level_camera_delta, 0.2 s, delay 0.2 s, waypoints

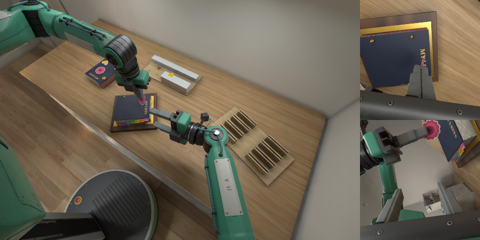R -95 489 280, -90 9 43, 1 98 -18, 60. L -174 538 416, 4 100 -1, 98 -4 -21, 0. Base. Camera 659, -2 87 49, 100 3 0

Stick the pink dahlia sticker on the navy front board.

R500500500501500499500 L476515480502469504500 B500500500
